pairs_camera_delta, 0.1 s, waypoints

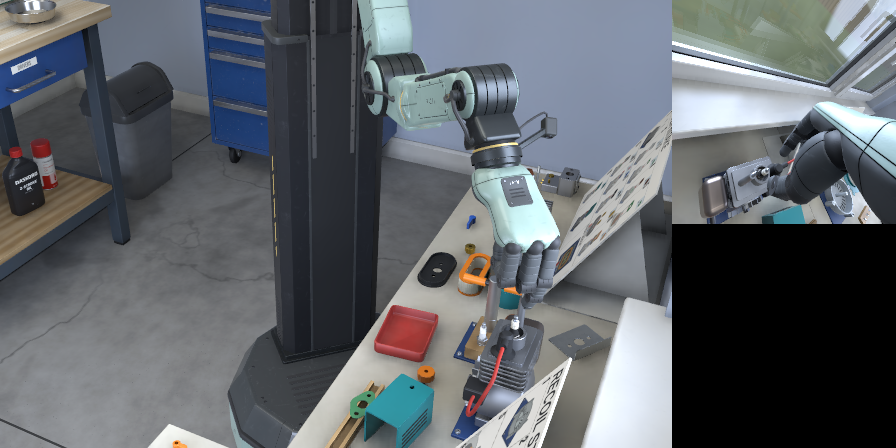R 245 83 1071, -1 84 54, 28 52 -81, 21, tips 19 27 149, 20 81 150, 8 53 89, -13 48 80. Camera 887, 0 -85 -53

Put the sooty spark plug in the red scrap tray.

position x=+0 y=+9 z=+2 rotation rx=-0.3 ry=+0.0 rz=-0.2 grip=-5 thumb thumb_x=+0 thumb_y=+5 thumb_z=+0 index index_x=+0 index_y=-3 index_z=+0 middle middle_x=+0 middle_y=+0 middle_z=+1 ring ring_x=+0 ring_y=+0 ring_z=+1
